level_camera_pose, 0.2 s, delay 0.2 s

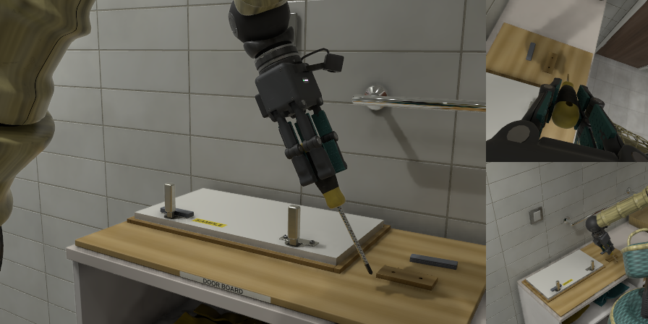R 109 160 728, 37 89 -26, -53 -2 -85, 31. Camera 344, 0 21 98, 100 0 0
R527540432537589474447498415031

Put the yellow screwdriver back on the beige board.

R528548421543576452425501434029
